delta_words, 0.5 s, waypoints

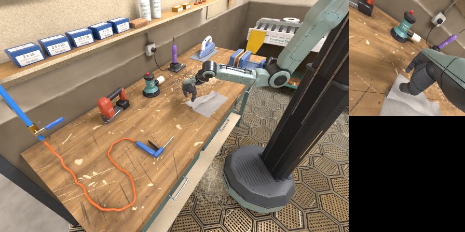R 74 638 875, 1 100 0, -59 1 81, 24, tips 19 26 149, 20 86 150, 8 52 89, -13 48 80. Camera 1593, -2 67 74, 100 3 0

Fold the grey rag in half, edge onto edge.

R right 5 down 12 away 1 cw 2 open 1t500500500i499500500m500500500r500500500
